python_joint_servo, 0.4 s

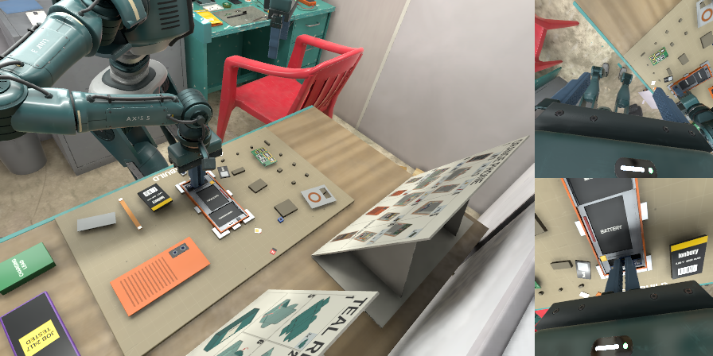R joints 58 85 -74 129 78 -78 79, 314 -345 30, 0 1 -100, -57 -82 -1, 6. L joints 111 6 -86 83 -70 98 -101, 414 -48 273, 0 0 -100, 0 -100 0, 110. Torso joints 405. Base. Camera 543 -834 614, -9 69 -72, 96 25 12
right.servo_j([1.011, 1.491, -1.300, 2.244, 1.363, -1.369, 1.379])
right.gripper.move(0.006)
left.servo_j([1.938, 0.098, -1.508, 1.441, -1.218, 1.710, -1.761])
left.gripper.move(0.110)
torso.move(0.405)
base.move(0.000, 0.000, 0.000)

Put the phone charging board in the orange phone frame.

right.servo_j([1.001, 1.485, -1.307, 2.235, 1.350, -1.356, 1.381])
right.gripper.move(0.000)
left.servo_j([1.938, 0.096, -1.508, 1.436, -1.218, 1.711, -1.763])
